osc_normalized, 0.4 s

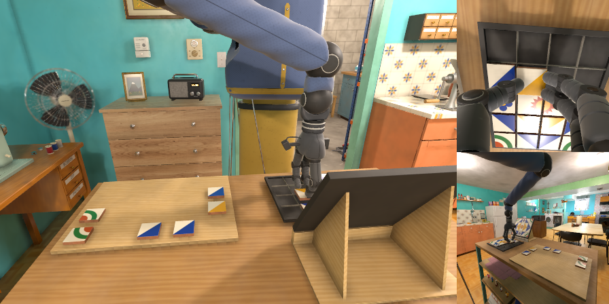R 561 123 908, 0 0 -100, -97 -25 0, 28, tips 0 -26 176, 15 25 178, -15 25 178. Camera 1231 0 1296, -91 -15 -39, -16 99 -2

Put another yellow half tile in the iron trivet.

[0.000, 0.001, -0.050, 0.000, 0.000, 0.000, 0.82, 0.000, 0.000, 0.000, 0.000, 0.000, 0.000, 0.000, 0.000, 0.000]
